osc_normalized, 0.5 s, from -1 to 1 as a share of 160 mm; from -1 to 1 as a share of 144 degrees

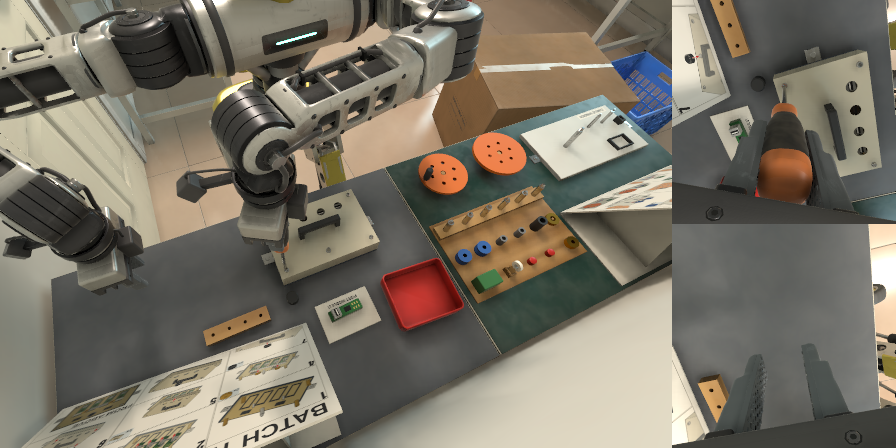R 292 -391 912, 0 0 -100, -100 9 0, 30. L 379 -162 1007, 0 1 -100, -82 57 0, 29. Base. Camera 607 -212 1451, -40 26 -88, 48 88 5

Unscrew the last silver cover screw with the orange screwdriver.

[0.000, 0.000, 0.000, 0.000, 0.000, 0.000, 0.46, 0.004, -0.009, -0.001, 0.000, -0.001, -0.446, 0.98, 0.000, 0.000, 0.000]
